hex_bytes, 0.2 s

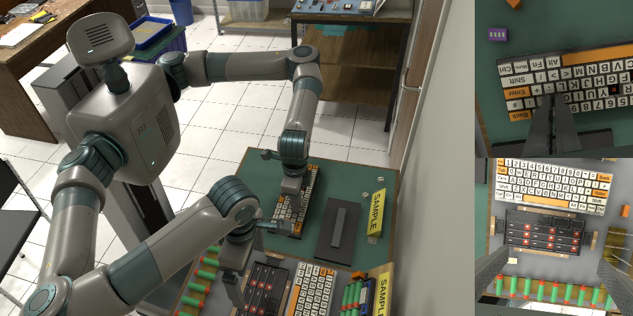R -72 756 397, 0 100 0, -34 0 -94, 128. L 59 919 693, 0 100 0, 34 0 94, 5. Base. Camera 972, -9 70 71, 99 13 0

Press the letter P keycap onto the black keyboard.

8008008008008008000007FD7FD81E800800800F0C800800800
